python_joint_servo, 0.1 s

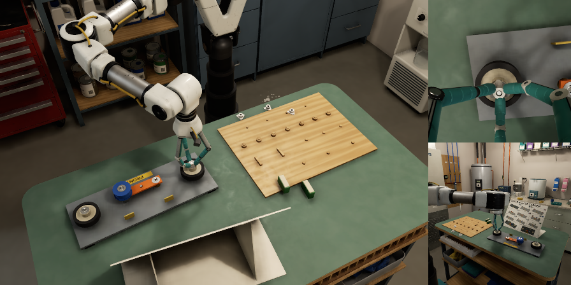R joints 87 69 -94 97 -92 83 -29, 492 -359 76, 0 1 -100, -55 -83 -1, 11, tips 0 -13 199, 10 6 199, -9 6 200. Torso joints 398. Base. Camera 1289 -651 1066, -62 29 -73, 45 89 -2
arm.servo_j([1.524, 1.205, -1.634, 1.688, -1.610, 1.446, -0.498])
arm.gripper.move(0.011)
arm.move_thumb(0.000, -0.013, 0.199)
arm.move_index(0.010, 0.006, 0.199)
arm.move_middle(-0.009, 0.006, 0.200)
torso.move(0.398)
base.move(0.000, 0.000, 0.000)

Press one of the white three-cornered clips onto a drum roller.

arm.servo_j([1.525, 1.206, -1.633, 1.690, -1.610, 1.449, -0.499])
arm.gripper.move(0.000)
arm.move_thumb(0.000, -0.008, 0.198)
arm.move_index(0.005, 0.002, 0.197)
arm.move_middle(-0.003, 0.003, 0.198)
